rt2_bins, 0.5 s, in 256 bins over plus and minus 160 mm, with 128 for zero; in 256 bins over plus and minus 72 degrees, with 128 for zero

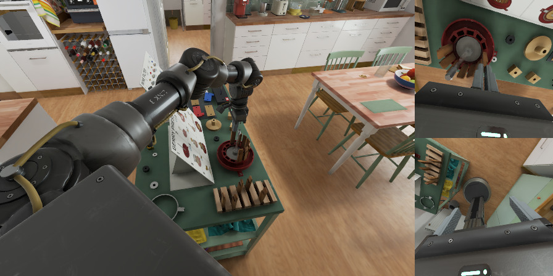R 321 -216 494, 0 0 -100, 0 -100 0, 110. L 671 329 161, 0 0 -100, 66 75 0, 5. Base. Head 38 46. Camera 113 50 735, 54 43 -72, 62 -78 0

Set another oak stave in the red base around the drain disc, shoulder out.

0 128 128 128 128 128 128 0 129 128 116 128 128 128 255 128 128 128 128 128
